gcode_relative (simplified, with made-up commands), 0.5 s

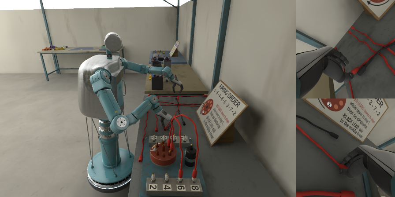R 494 -215 7, 0 1 -100, 94 -35 0, 13, tips 14 32 125, 22 58 126, 4 60 125. L 609 284 74, 0 11 -99, -100 -1 0, 32, tips 15 -23 124, 21 -70 125, 4 -71 125. Base. Camera 441 -1266 699, -6 91 -41, 100 6 -2

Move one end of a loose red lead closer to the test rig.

T1 G91 G1 X6.6 Y-2.3 Z39.8 A-0.2 B0.1 C1.0 S0.5
T2 G91 G1 X0.0 Y0.0 Z0.0 A0.0 B0.0 C0.0 S32.6
